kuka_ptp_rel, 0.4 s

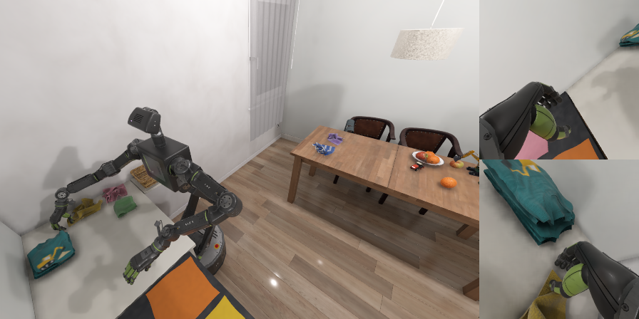R joints 38 45 -25 50 68 -55 -32, 563 -479 776, -7 -1 -100, 97 23 -7, 31, tips 15 23 125, 21 69 125, 4 70 125, -13 71 121, -27 73 109. L joints 71 86 -100 129 -1 -30 85, 444 292 931, 41 -11 -91, -88 22 -42, 51, tips 15 -14 125, 21 -80 125, 4 -80 126, -13 -80 122, -28 -83 110. Torso joints 435. Base. Camera 454 885 1774, -65 -49 -58, -59 81 -4

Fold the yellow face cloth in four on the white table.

R: PTP_REL {A1 -0.54, A2 0.38, A3 0.16, A4 0.71, A5 0.13, A6 -0.02, A7 0.25}
R: GRIP(7.8)
R: SET_thumb({thumb_x 0.7, thumb_y 20.3, thumb_z -4.0})
R: SET_index({index_x 0.0, index_y -10.0, index_z -1.9})
R: SET_middle({middle_x -0.1, middle_y -5.2, middle_z -1.4})
R: SET_ring({ring_x 0.0, ring_y -6.9, ring_z 0.0})
R: SET_little({little_x -0.1, little_y -6.8, little_z 0.0})
L: GRIP(51.5)
